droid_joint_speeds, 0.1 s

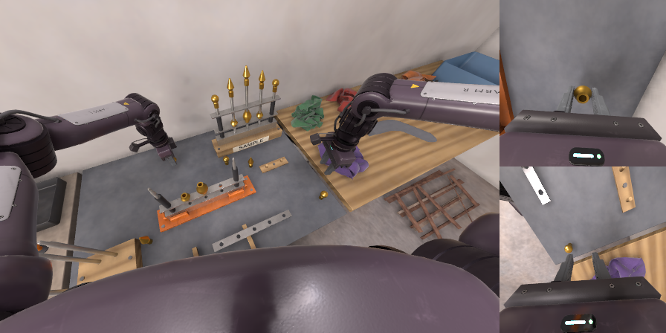R joints 124 62 -135 114 -71 8 48, 424 -317 1021, 0 0 -100, 100 -1 0, 36. L joints 90 30 -120 59 -63 15 -126, 600 288 911, 1 0 -100, 93 38 1, 33. Torso joints 821. Base. Camera 128 -8 1519, 55 -6 -84, -11 -99 0

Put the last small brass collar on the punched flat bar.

[-0.01, -0.01, 0.00, -0.01, 0.01, 0.00, 0.00, 0.67, 0.11, 0.22, 0.30, 0.91, -0.23, -0.37, 0.90, 1.00, 0.001, 0.000, 0.000, 0.00]
